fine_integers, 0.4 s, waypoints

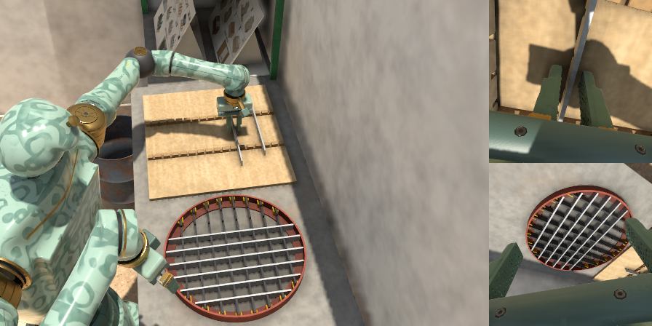R 370 -129 311, 10 26 -96, -89 45 3, 110. L 403 598 40, 0 0 -100, -94 -35 0, 20. Base. Camera 612 -595 1176, -9 67 -74, 98 17 3
36969,-12896,31120,-15217,24813,2551,11000,40269,59849,3951,-25769,17939,-38,1987,0,0,0

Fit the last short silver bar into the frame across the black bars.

36965,-12909,31123,-15214,24811,2561,11000,40226,59805,3499,-25755,17937,-46,1987,-13,2,2
